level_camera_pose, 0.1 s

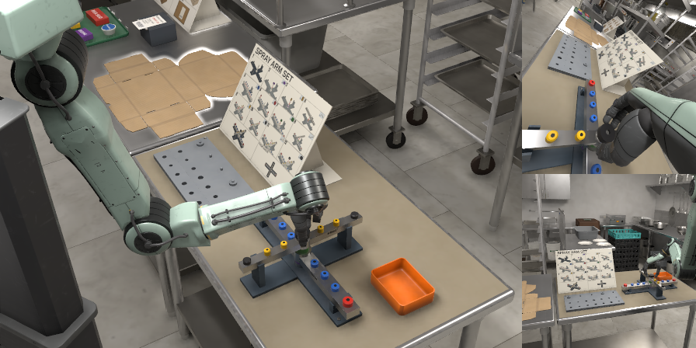R 53 1148 1220, 2 100 0, 5 0 100, 41, tips 19 26 149, 31 86 150, 8 86 150, -13 48 79. Base. Camera 1265, -3 62 78, 100 4 0
R513787555502600500505500600041t500500500i500500500m500500500r500500500 B500500500

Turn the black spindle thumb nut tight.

R513787555501600500474500596037t500503500i499496500m500497500
